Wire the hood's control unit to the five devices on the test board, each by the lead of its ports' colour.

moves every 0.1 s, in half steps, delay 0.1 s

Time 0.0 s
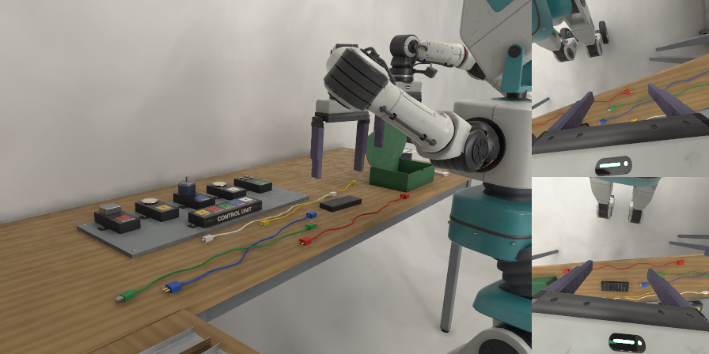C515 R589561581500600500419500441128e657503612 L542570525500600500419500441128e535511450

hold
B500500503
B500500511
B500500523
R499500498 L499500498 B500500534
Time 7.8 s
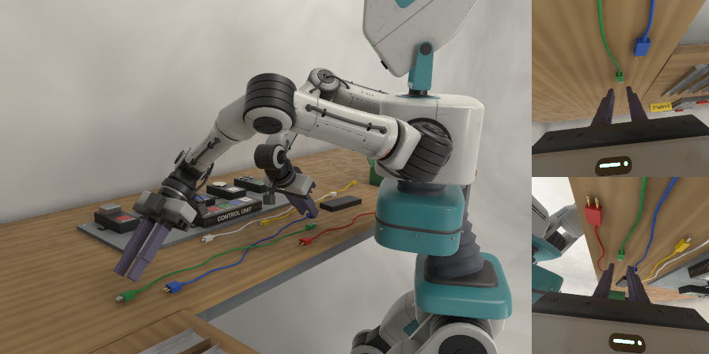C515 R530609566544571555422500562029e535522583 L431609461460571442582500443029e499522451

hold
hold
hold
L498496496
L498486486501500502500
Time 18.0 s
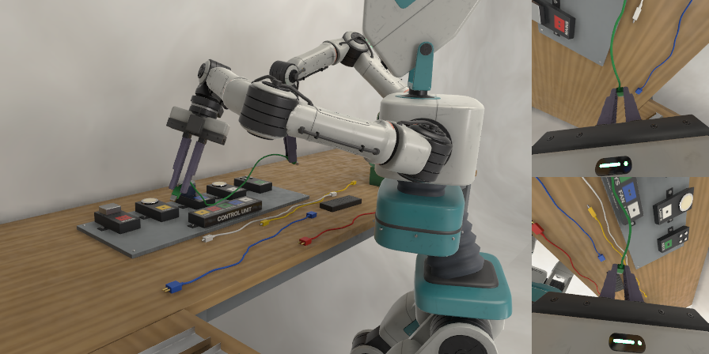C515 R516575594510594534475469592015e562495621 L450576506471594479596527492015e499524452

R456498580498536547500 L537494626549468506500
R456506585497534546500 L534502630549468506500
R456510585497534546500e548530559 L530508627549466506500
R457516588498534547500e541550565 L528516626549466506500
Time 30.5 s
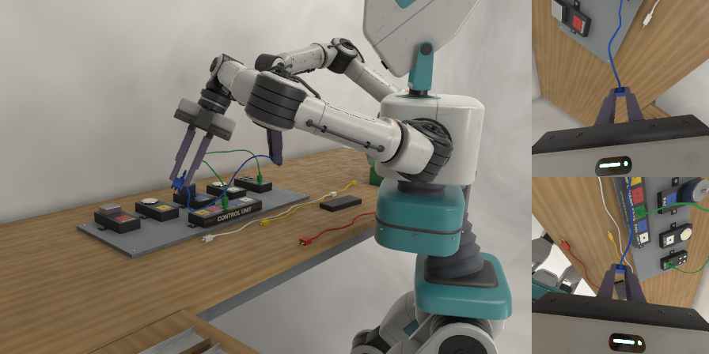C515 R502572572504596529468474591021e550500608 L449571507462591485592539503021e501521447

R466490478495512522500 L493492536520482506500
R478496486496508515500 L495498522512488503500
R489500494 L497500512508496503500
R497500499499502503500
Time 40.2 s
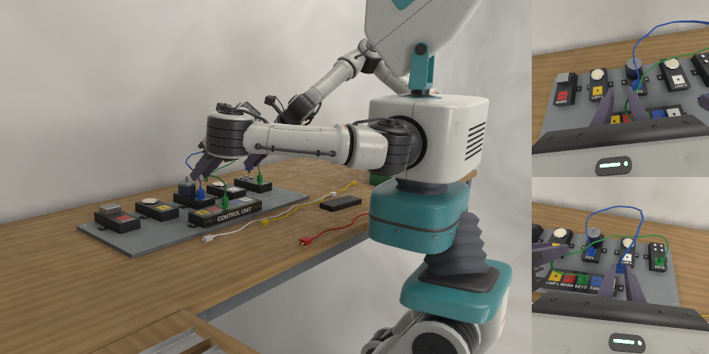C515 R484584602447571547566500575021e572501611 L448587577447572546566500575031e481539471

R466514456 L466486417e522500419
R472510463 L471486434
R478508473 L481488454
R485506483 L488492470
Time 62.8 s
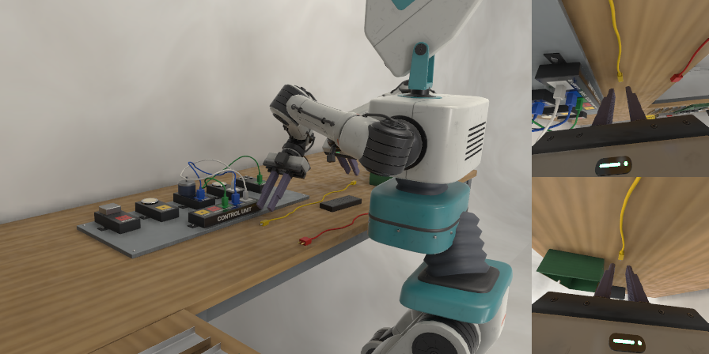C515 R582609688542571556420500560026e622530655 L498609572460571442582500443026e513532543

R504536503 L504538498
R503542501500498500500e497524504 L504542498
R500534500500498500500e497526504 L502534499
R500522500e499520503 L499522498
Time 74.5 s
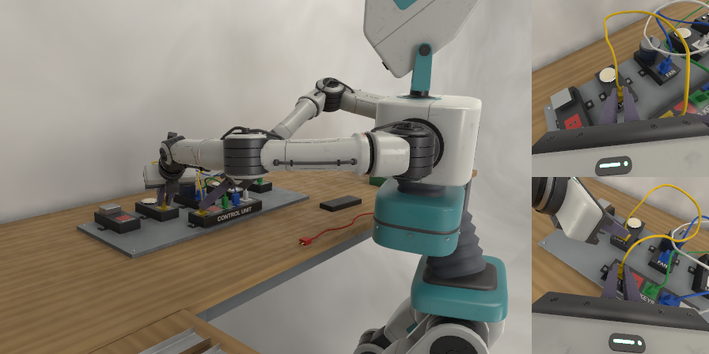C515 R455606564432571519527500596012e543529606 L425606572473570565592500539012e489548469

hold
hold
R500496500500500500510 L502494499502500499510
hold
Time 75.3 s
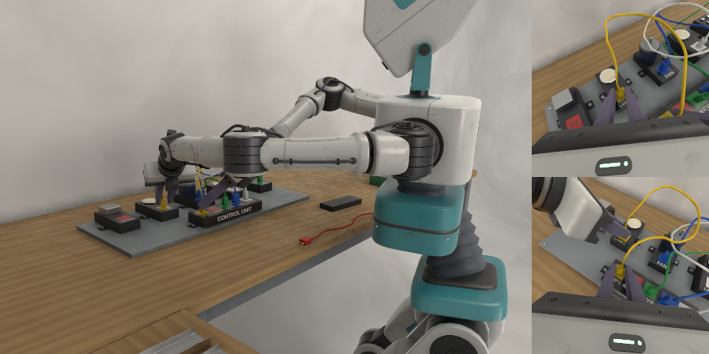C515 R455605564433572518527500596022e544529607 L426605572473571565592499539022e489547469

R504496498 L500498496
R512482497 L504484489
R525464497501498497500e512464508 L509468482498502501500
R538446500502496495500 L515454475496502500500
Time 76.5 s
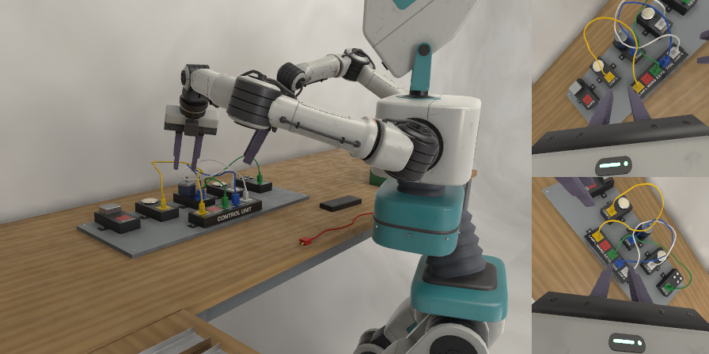C515 R489574587464591518490477597035e566507629 L447574556481593531598514516035e493520468

R585484588518472458500 L555478470456520501500
R575490580518476463500 L545486474461516502500
R558494563515482471500 L535492479470512501500
R540498543510488478500 L524496485478510501500
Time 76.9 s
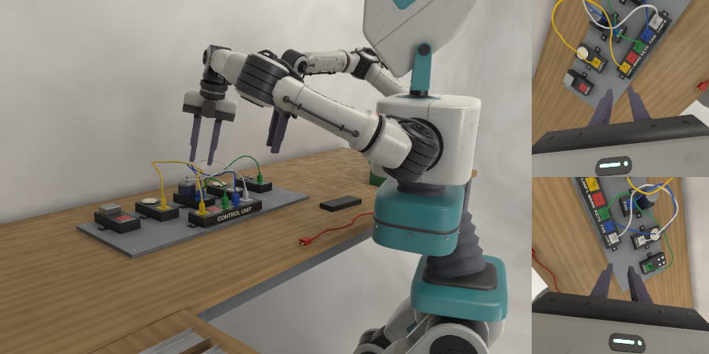C515 R506570604484596524466471590035e574506636 L457571550482598506598518499035e496512476

R523500525505492487500 L513500490487506501500
R510502511 L505502496496502500500
hold
hold
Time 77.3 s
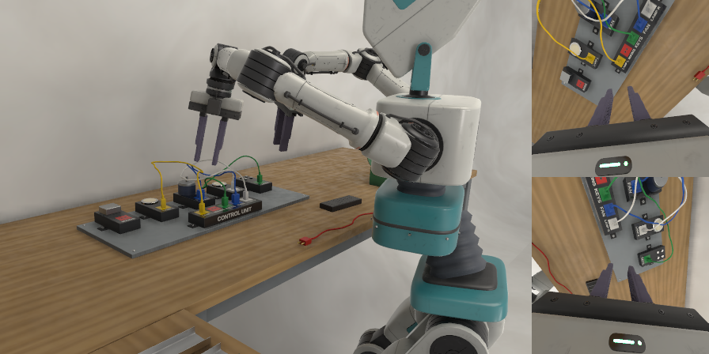C515 R509570608489596526461472588035e575507637 L459571549481598501598519496035e496511478

hold
hold
hold
L501502502
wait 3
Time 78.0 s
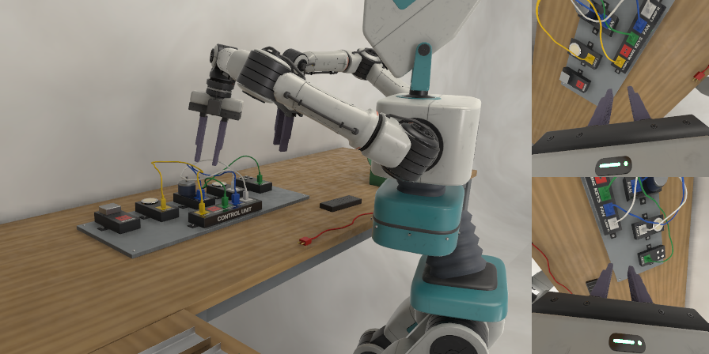C515 R509571608489596526461472588035e575507637 L459571549482598501598518496035e496512478

B496500497
B486500490
B471500479
L504496500 B458501470
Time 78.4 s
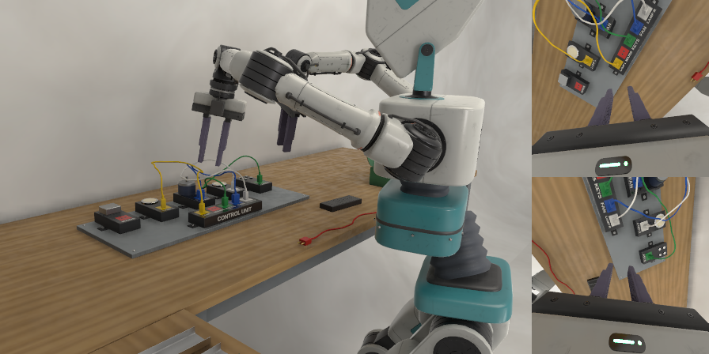C515 R514571608490596526463472589035e579507636 L463571551482598501598518493035e498512478

R506496499 L505496502 B449502463
L503498501 B444502459
B444502459
B448502463
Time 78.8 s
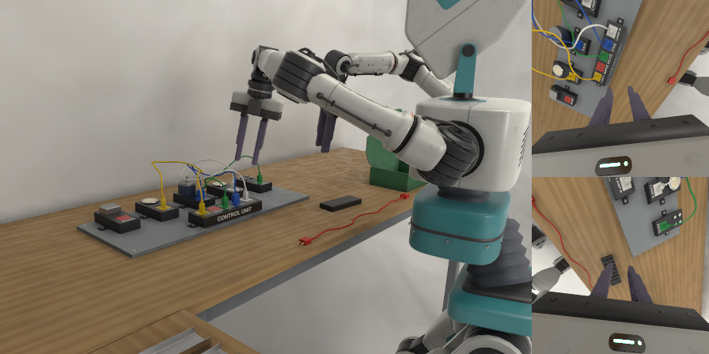C515 R545571607493596527474472592035e611507628 L488571556482598503597518482035e513512481

B457502469
B469501477
B484500488
R496504502 L496502500
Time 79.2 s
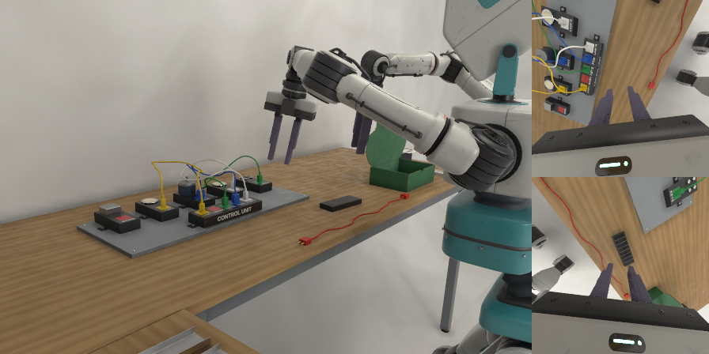C515 R569570603494596528482471594035e639507618 L508570558482598505595519474035e527512480

hold
hold
L502500499
R500498500
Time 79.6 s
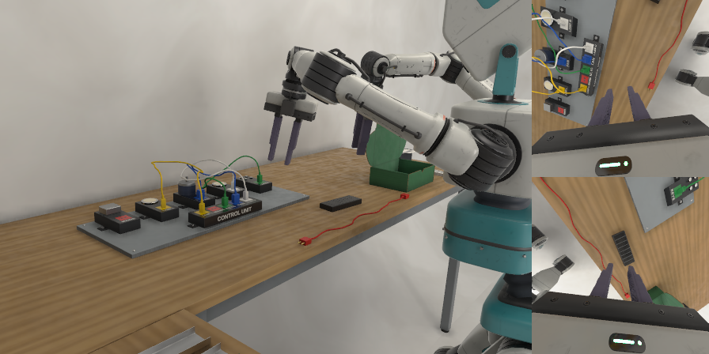C515 R568571604495596528482472594035e640507617 L507571558482598505595518474035e527512480

hold
R500500500
hold
hold
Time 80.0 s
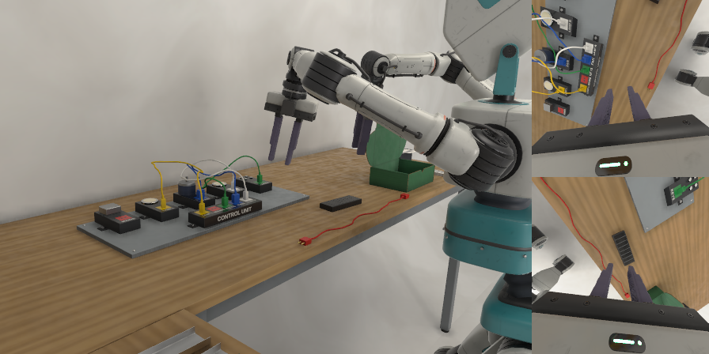C515 R568571604495596528482472594035e640507617 L507571558482598505595518474035e527512480

hold
R511502508500498496500 L505502496495502503500
R524504518502494490500 L510504489488504503500
R541506532503488483500 L517504483482508504500
R558508544504484476500 L520506477478512504500
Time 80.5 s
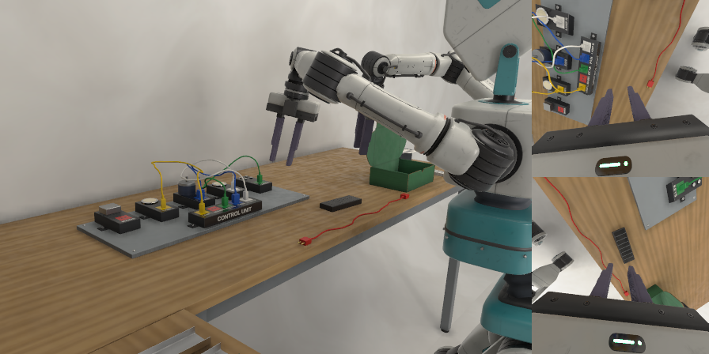C515 R571571606498596528479472594035e641507618 L508571557481598501594518471035e528511481

R574510556505478469500 L525508473470514507500
R587510568506476462500e535496508 L529512467467516509500
R592510574507476459500e537486503 L532518465463516511500
R589512573508474461500e535498508 L531524463461518511500e529488544
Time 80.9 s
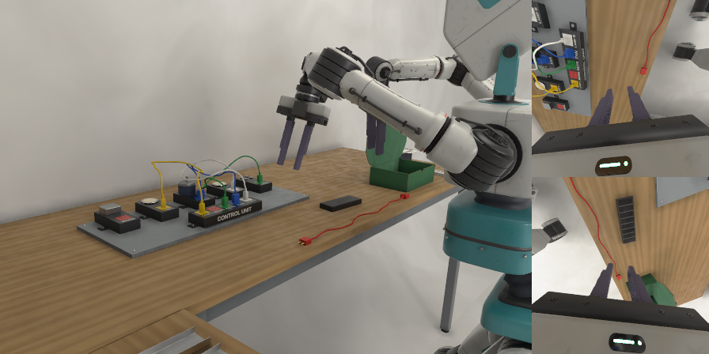C515 R589573620518592534455477586035e650507621 L515574550474594480589515456035e532509489

R584526571509474463500e529514515 L531538468461518511500e532488545
R576542568507478464500e524522518 L529550471465514510500e524504546
R565558560507480468500 L522564476470512507500
R556570553507482472500 L518576481475512507500
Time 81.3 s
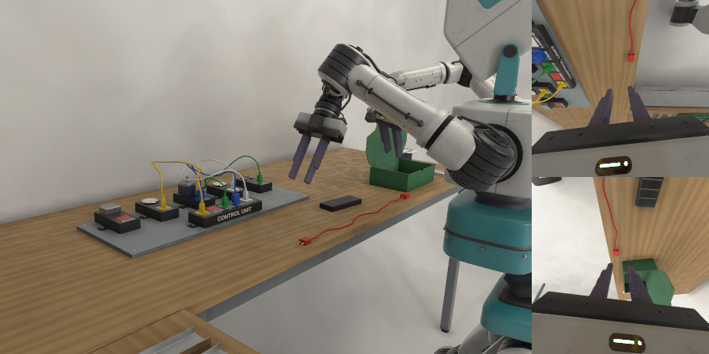C515 R606579634533584543437486576035e654510624 L521581543464584460582509443035e537509497

R548582546505486478500 L517578485479510507500
R540588539504488480500 L515574489485508505500
R530580532504490485500 L509566491488506503500
R523564525504492489500 L506556493490504502500
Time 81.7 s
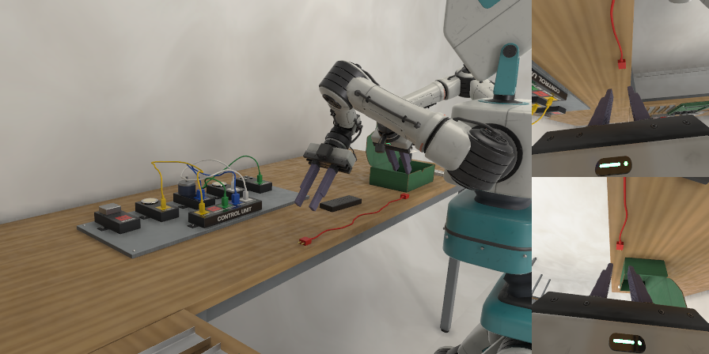C515 R617597645543575551427496568035e655519628 L524598540456575450577503436035e539518506

R516546515501494493500 L505540496494502501500
R508528507500496496500 L504526498496502502500
R504514503 L502514499
R501506502 L502506499500500500500
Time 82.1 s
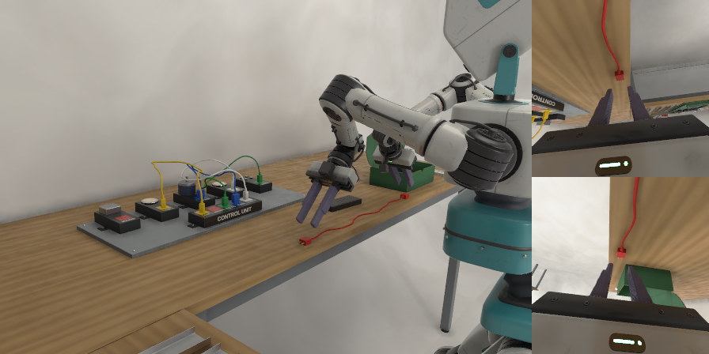C515 R620608649545571554423500564035e654524629 L525608539453571447575500434035e540524511

hold
hold
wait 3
L498498501
hold
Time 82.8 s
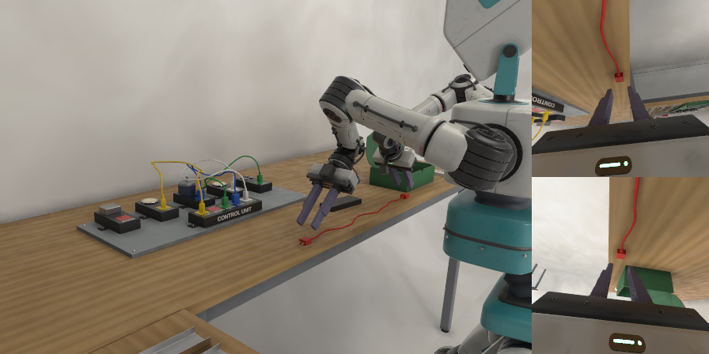C515 R621609649545571554423500564035e654524629 L526608539453571447575500434035e540525511

hold
hold
R499512498502500499500 L499514498
R500524496 L501528497
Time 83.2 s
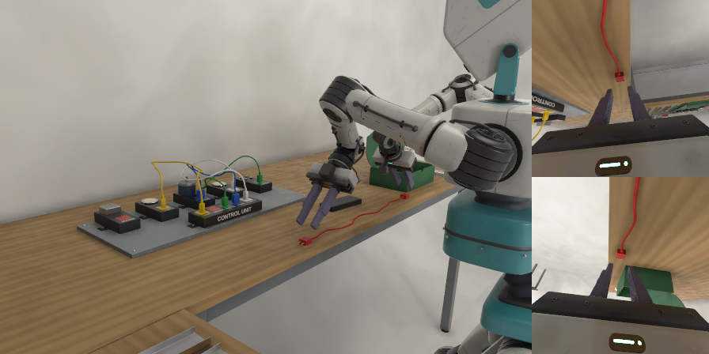C515 R620609649545571554423500564035e654524629 L525608539453571447575500434035e540524511

R499536494 L502538499499502498500
R499540494 L502542499
R499534498 L499536498
R500522500 L500524500
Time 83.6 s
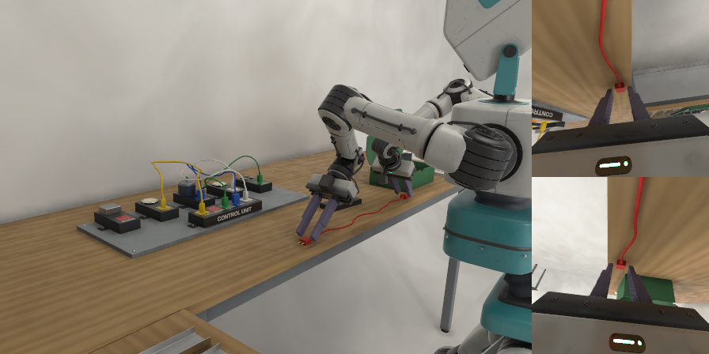C515 R620617648546570555423500564035e650528630 L525617538454571447575499434035e539529512

R500510500500500500500 L500510500
hold
hold
R500502500500500500465 L500504500500500500465
hold
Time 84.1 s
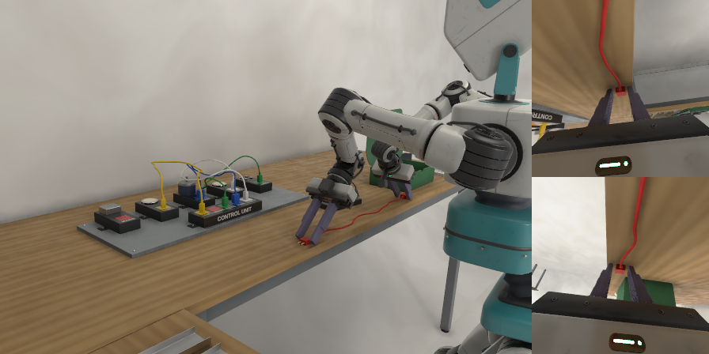C515 R620618648546570555423500564035e649530630 L525618538453570447575500434035e540531513

hold
hold
L500504500
L500504500501500497500
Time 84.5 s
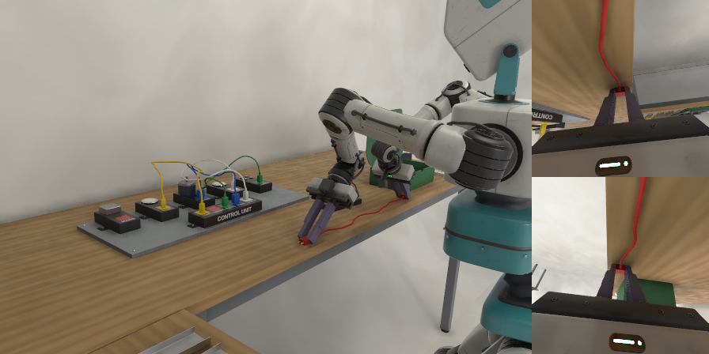C515 R621618647546570555423500564021e649530630 L525618538453570447575500433021e540531513

hold
hold
hold
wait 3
R498494501 L500498500
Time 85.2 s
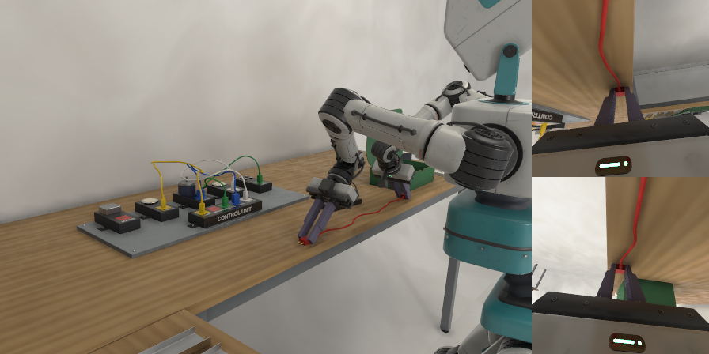C515 R621618647546570555423500564021e649530630 L525618538453570447575500433021e540531513

R497484499 L500488500
R493466494499504503500 L496470502504498498500
R484450490499506507500 L493454503506496499500
R473434480500510513500 L485440507511492499500
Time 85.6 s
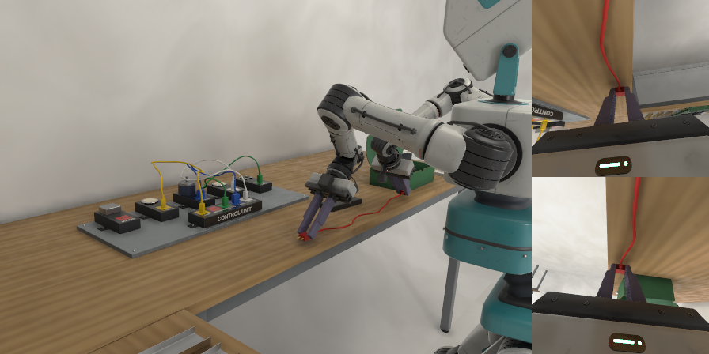C515 R618611646545572553425498566021e651526629 L524612539454572448576501434021e538527510

R461420469500516520500 L479428512516490497500
R449412462500520524500 L472418515521486497500e490446459
R440412455502524528500 L467412520526484499500e492444455
R432416452502528532500 L463412524531480496500
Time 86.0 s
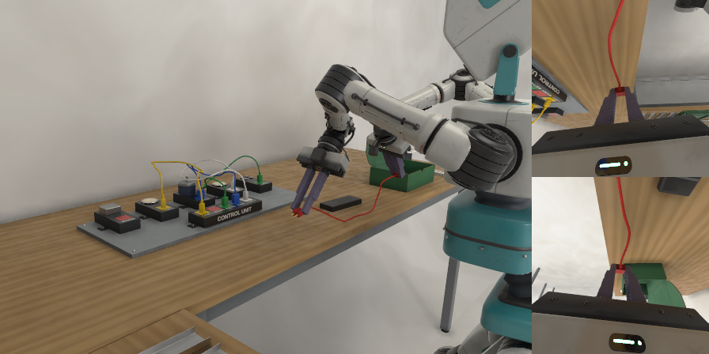C515 R609595639539578548435487575021e652520628 L520597542460580455581508442021e536518504

R425422449501530535500e476450472 L455418527534478497500
R417432446502530537500e470444463 L449426533537476498500
R410440445503532540500e466456465 L446436536539474499500
R406454445502534543500e464472470 L444448537541474498500
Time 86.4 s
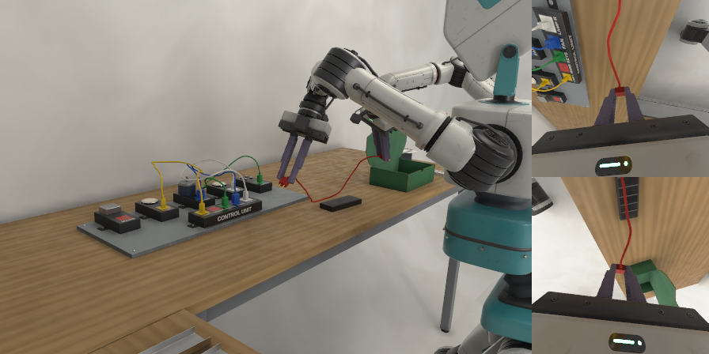C515 R589577626525588541464469588021e644507620 L508578549469592475591521464021e534509492

R403466444502534543500e461480472 L443460540541476498500
R411478451502532539500e462486476 L448472535538478500500
R426486459503526534500e468490478 L454482530531480501500
R447492472503518525500 L467492524522486501500
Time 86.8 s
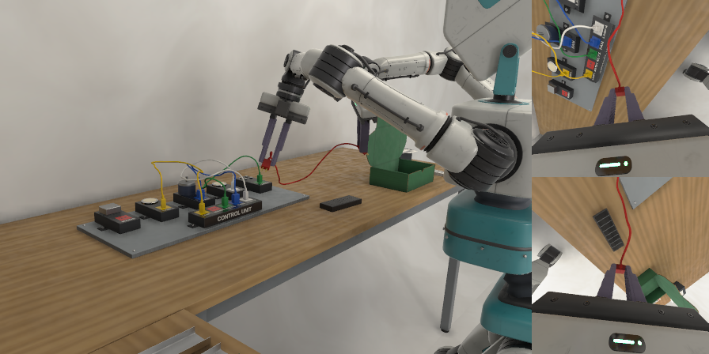C515 R570571615508592539496461592021e636504614 L496571557473596496596527488021e531509486

R466496483501512517500 L479496516513492500500
R483500492 L490498507507496501500
hold
R500500500
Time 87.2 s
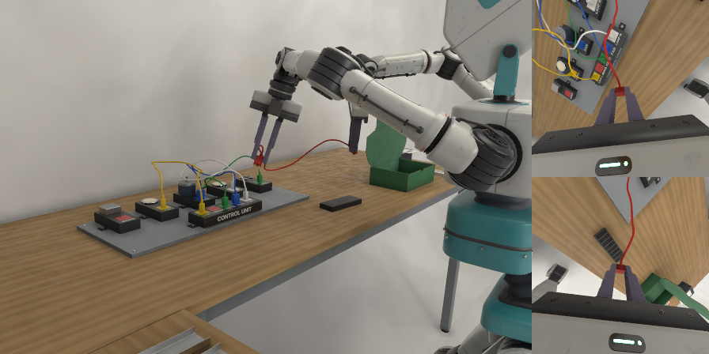C515 R565571612503592539504461592021e634504612 L493570559472596502596528494021e530510485

hold
hold
hold
L501502502
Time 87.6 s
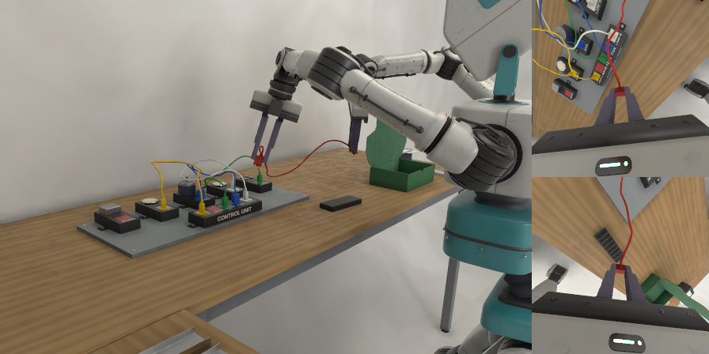C515 R565571612503592539504461592021e634504612 L493570559472596502596528494021e530510485

hold
hold
hold
B501500501
B508500507
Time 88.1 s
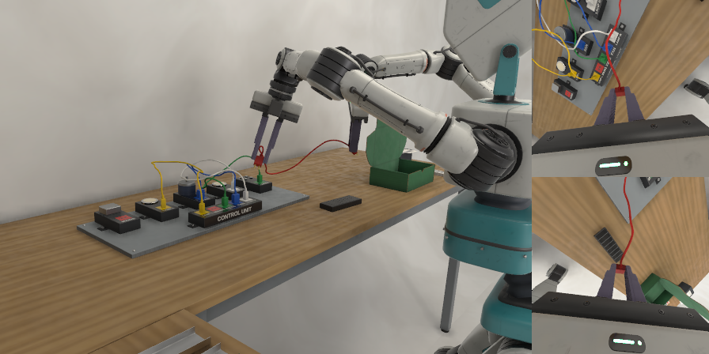C515 R565571612503592539504461592021e634504612 L494571559472596502596528494021e530510485

B520500519
B535501532
L495504498 B547502542
R496502500 L496504497 B554502548
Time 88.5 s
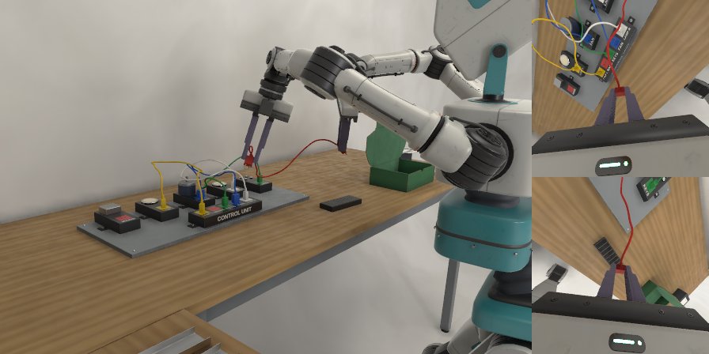C515 R553570613500592539499461592021e621504617 L484570556472596500596528499021e524510484

B554502549
R499500498 B550502546
B541502537
R502498499501500502500 B527501525
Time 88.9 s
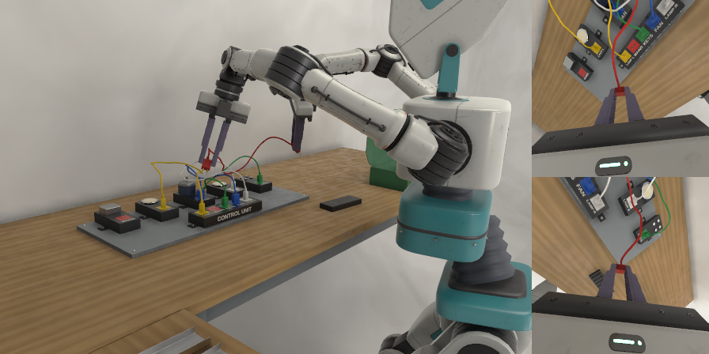C515 R517571611495592539485461591021e584504625 L457571545473596496595528513021e508510479

B512501512
R507496501 L505496502
L504496503
hold
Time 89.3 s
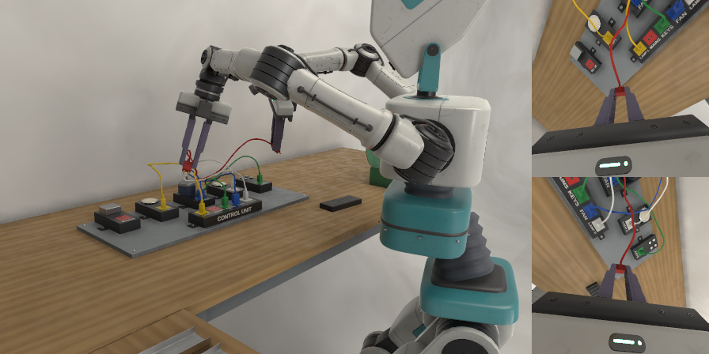C515 R505571609493592539481461590021e572503626 L449571540473596495594528518021e503510477

hold
hold
hold
R494490496498504505500 L495490504504498500500
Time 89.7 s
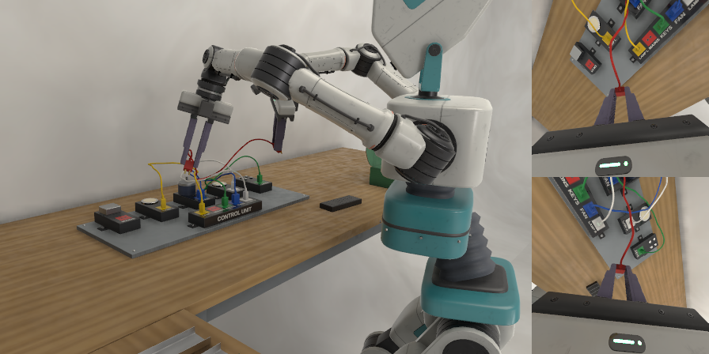C515 R506570609493592539482461590021e572503627 L450571540473596495594528518021e503510478

R484478490498508510500 L488478508510494502500
R473464480497514517500 L476466511517488503500
R459456468494520525500 L465460514524484504500
R441454455493526532500 L448458516531482505500
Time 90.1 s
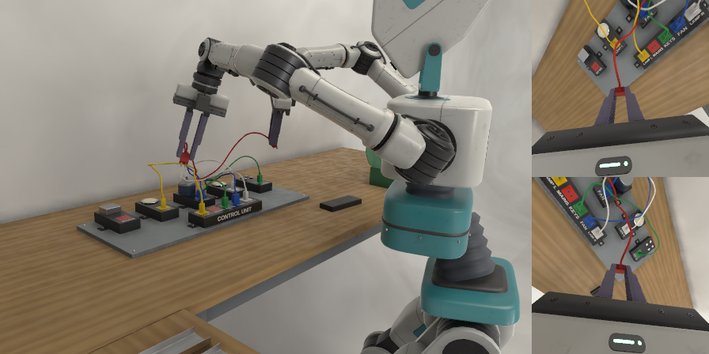C515 R501565606487592537493462592021e572502625 L446565542471596502593527526021e503509477

R429456443493530536500 L431462517536478505500
R420470433494530538500 L418476518536476507500
R416486429493528536500 L413492516537476509500
R416506429493528536500 L412512515537476509500
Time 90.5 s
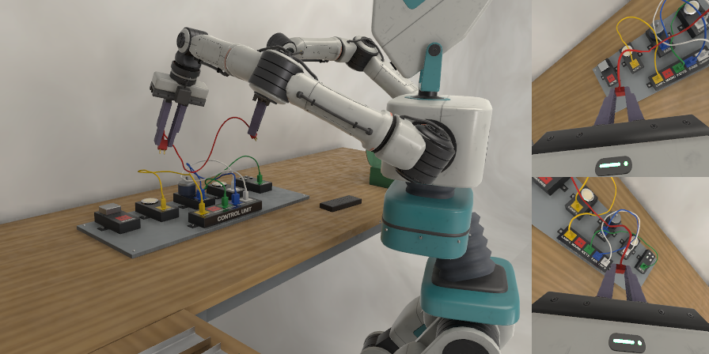C515 R485557593471588537524469592021e567499615 L430558546465591522585521548021e502512476

R419522430495528536500 L415530511535478508500
R426542440494526534500 L424550511532480507500
R435560451493524532500e464526446 L434564511530482508500
R447578463495522531500 L449574508526484508500
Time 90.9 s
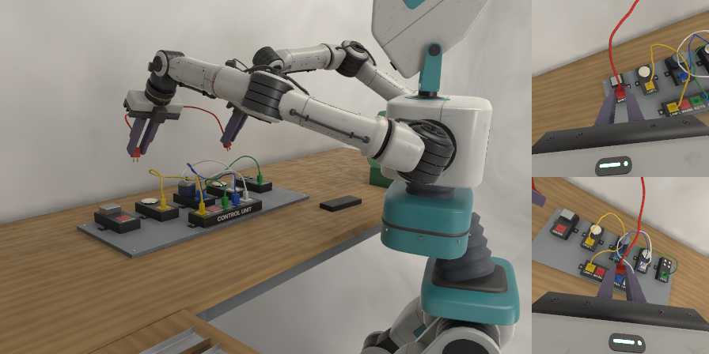C515 R467565577456580541552486584021e555504597 L410568549455580539573509567021e497524473

R461588472496520529500 L464580508522486505500
R473586484497516521500 L474576506518490505500
R481572491497512517500 L483564506513492505500
R489550496498508510500 L490544502508494503500
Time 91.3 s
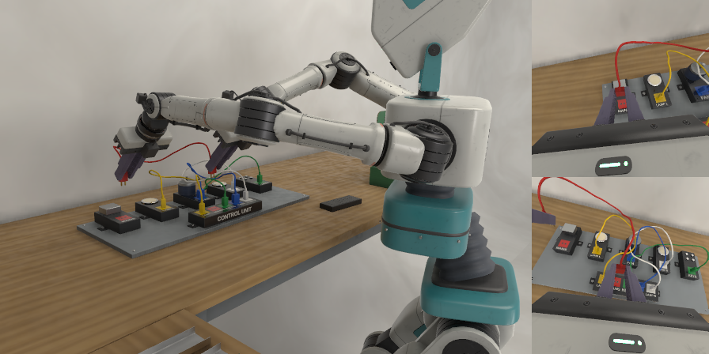C515 R460582573449573545563497577021e550511591 L404583550449573545568502574021e495532470

R496532497498504505500 L496528502504498500500
R498516501499502503500 L498514501
R500508500501502502500 L498506501
hold
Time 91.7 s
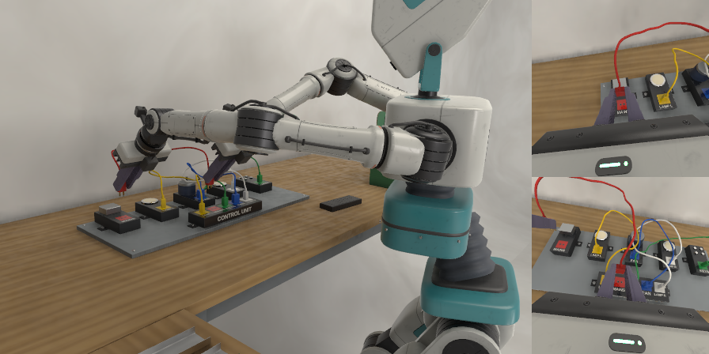C515 R459588572447571546566500575021e547515589 L403589550448571547566500575021e495536469

R500500500500500500500 L500500500
hold
hold
hold
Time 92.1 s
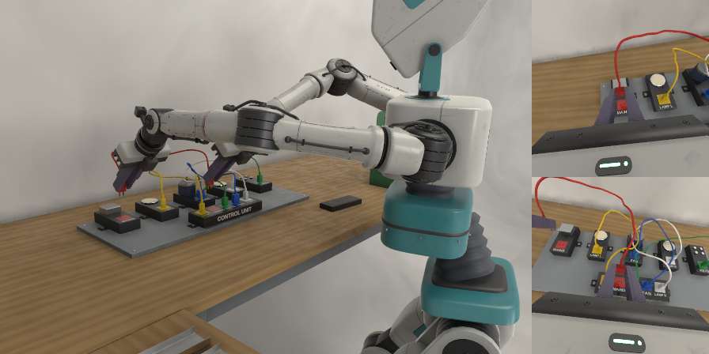C515 R459588572447571546566500575021e547515589 L403589550448571547566500575021e495536469

hold
hold
hold
hold
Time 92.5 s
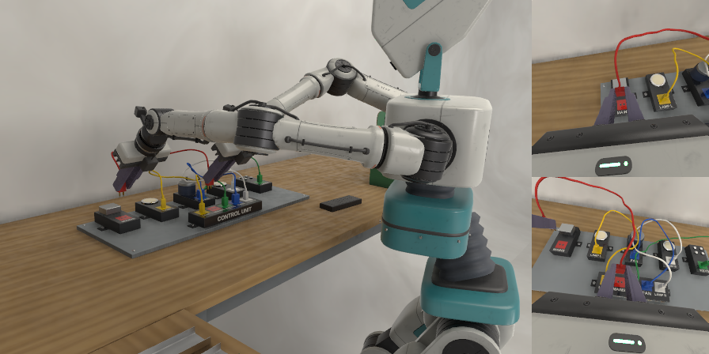C515 R459588572447571546566500575021e547515589 L403589550448571547566500575021e495536469

hold
hold
R504510498 L501512497501498502500
R508522498 L502524495
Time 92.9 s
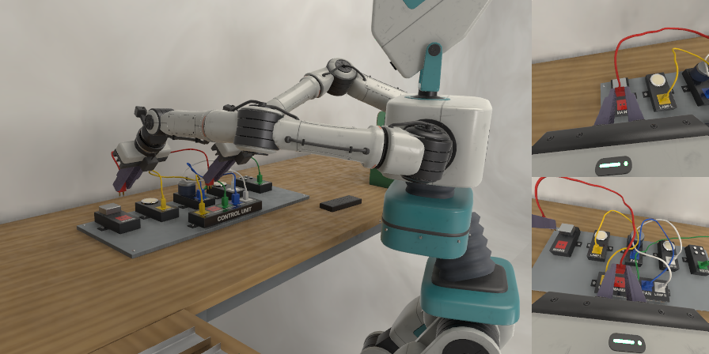C515 R459589572447571546566500575021e547516589 L403589550447571546566500575021e495536469

R512536501499500498500 L503538492
R512546503e493524508 L505544491e496510491
R507544501e490532511 L504544494
R504536500e492526506 L501534497
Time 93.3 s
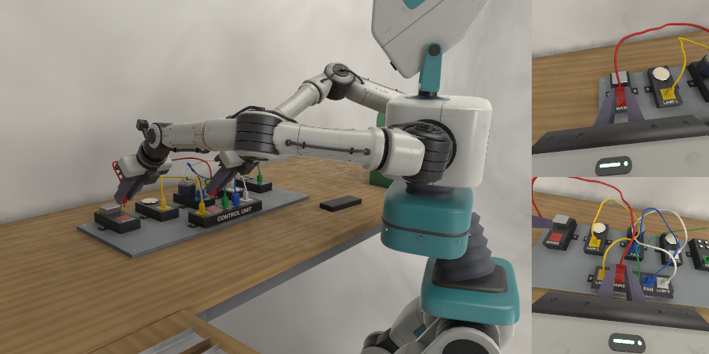C515 R461598572448572546566500575021e546520591 L404598548447571546566500575021e494539467

R503524501e494518501 L501526497
R502516499 L500518500
R500512500 L500512500
R500512500 L500510500
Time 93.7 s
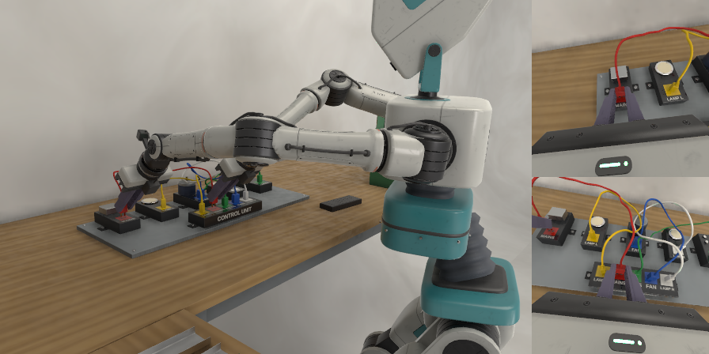C515 R462602573448572546566500575021e545523591 L404603548447571546566500575021e494541467

R500510500 L500510500
R502508499 L500508500499500498500
R502510499 L502512499
R501516497499500498500 L502518499
